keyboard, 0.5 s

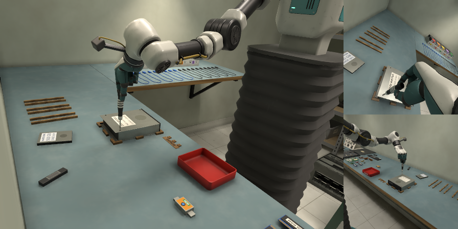R -133 264 726, -5 100 2, -39 -4 92, 4, tips 15 33 124, 16 60 125, 7 44 67, -9 40 59, -20 38 54. Base. Camera 1226, 4 40 92, 100 -9 0

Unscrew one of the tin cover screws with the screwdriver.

> f2 w1 q14 x4
